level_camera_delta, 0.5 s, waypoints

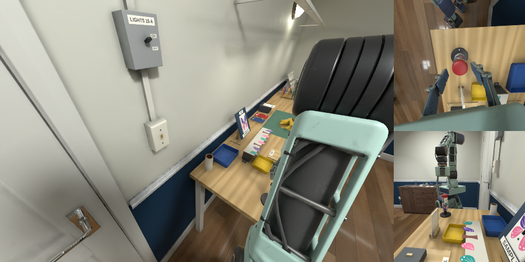R 374 503 381, 0 100 0, -89 0 46, 68. Base. Camera 687, 0 56 83, 100 0 0

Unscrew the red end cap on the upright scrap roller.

R500506500500500500464 B500500500
